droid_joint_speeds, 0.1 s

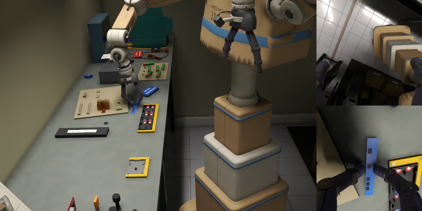R joints 82 33 -119 76 -56 10 -6, 381 -296 24, -13 11 -98, -77 61 17, 11, tips 0 -14 146, 0 14 147. L joints 156 47 -121 135 -75 43 -99, 260 304 375, 0 0 -100, 0 -100 0, 126, tips 0 75 146, 0 -74 147. Torso joints 627. Base. Camera 853 1050 730, -35 -81 -46, -90 43 -8

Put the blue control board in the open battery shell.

[0.06, 0.28, 0.01, 0.37, -0.02, -0.14, 0.03, 0.91, 0.000, 0.000, 0.000, 0.000, 0.000, 0.000, 0.00, 0.00, 0.00, 0.00, 0.00, 0.00, 0.00, 0.00, 0.000, 0.000, 0.000, 0.000, 0.000, 0.000, 0.000, 0.000, 0.000, 0.00]
